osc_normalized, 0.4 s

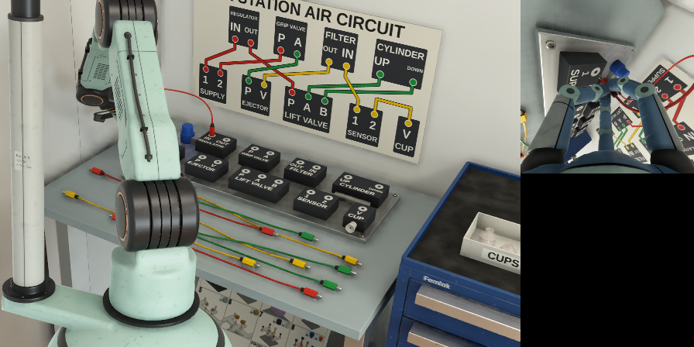R 567 274 86, 67 -29 -68, 64 -22 73, 1, tips 0 -4 141, 11 2 144, -11 2 144. Base. Camera -994 -445 934, 84 24 -49, 30 -95 6

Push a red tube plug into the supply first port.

[0.002, -0.008, -0.022, 0.000, 0.000, 0.000, 0.83, 0.000, 0.000, 0.000, 0.000, 0.000, 0.000, 0.000, 0.000, 0.000, 0.000, 0.000, 0.000]
